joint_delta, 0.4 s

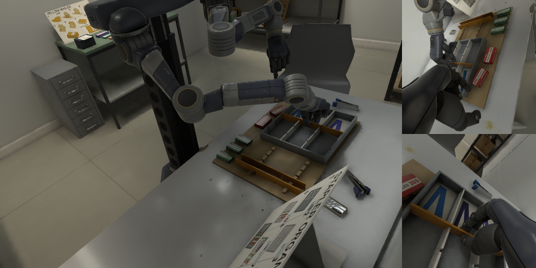R joints 4 67 -68 47 91 -62 -55, 576 82 793, 1 7 -100, 8 99 7, 0, tips 16 38 124, 25 52 126, 6 54 125, -10 43 56, -22 42 51. L joints -43 85 93 129 -54 -114 -125, 359 201 881, 0 0 -100, -70 71 0, 24, tips 15 -20 124, 15 -75 126, 6 -43 75, -10 -40 66, -21 -39 60. Torso joints 489. Base. Camera 894 -675 1397, -61 50 -61, 72 68 -16

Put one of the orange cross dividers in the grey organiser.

R493495501487500501492500t500499500i500501500m500501500r500499500l500500500 L500500500500500500500499t500500500i499500499m500501500r500500500l500500500 B500500500
